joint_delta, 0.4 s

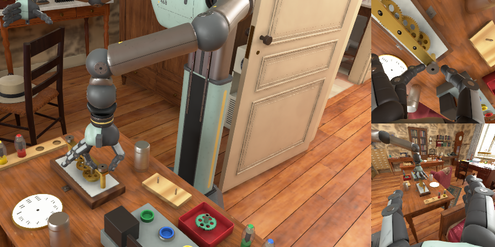R joints 5 59 12 91 -65 46 121, 536 -347 357, 41 91 -7, 91 -40 8, 126, tips 0 -75 145, 23 74 147, 0 74 147, -23 74 147. L joints 88 32 -107 67 -72 6 81, 628 268 116, 0 -1 -100, -71 71 0, 32, tips 0 25 145, 23 -103 129, 0 -24 146, -23 -102 129. Torso joints 817. Base. Camera 1090 978 791, -64 -57 -52, -71 70 10

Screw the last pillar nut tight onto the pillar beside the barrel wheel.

R501500503502499499504500 L501502505505495495951499t500500500i500501500m500501500r500500500 T497 B500500500
